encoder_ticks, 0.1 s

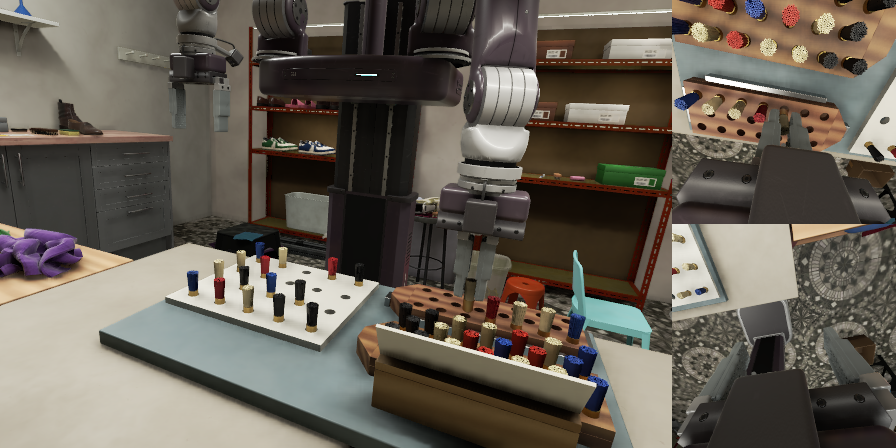R joints 3 21 25 128 0 6 -3, 317 -201 249, 0 0 -100, 0 -100 0, 94. L joints 22 56 34 76 0 14 -21, 428 335 81, 0 0 -100, 1 -100 0, 13. Torso joints 901. Base. Camera 915 362 270, -88 -39 -25, -42 91 6
2079,2283,2337,3507,2045,2113,2019,94,2295,2689,2429,2908,2048,2210,1808,13,901,0,0,2048

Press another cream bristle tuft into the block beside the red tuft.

2079,2284,2337,3506,2045,2114,2019,94,2293,2702,2430,2899,2048,2205,1810,0,901,0,0,2048
